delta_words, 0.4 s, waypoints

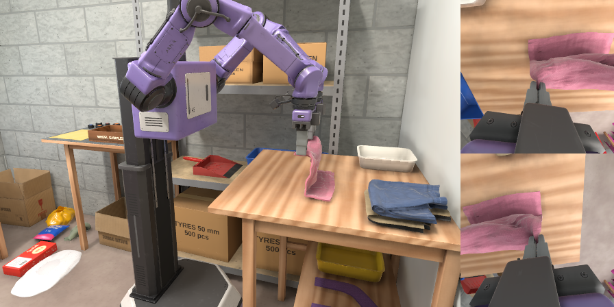R 207 248 891, 0 100 0, -34 0 -94, 6. L 279 248 1085, 0 100 0, -57 0 -82, 6. Base. Camera 393, 0 28 96, 100 1 0

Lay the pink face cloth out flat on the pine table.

R left 123 down 101 away 44 tipaway 0 open 1 L left 122 down 101 away 47 tipaway 0 open 1 B500500500
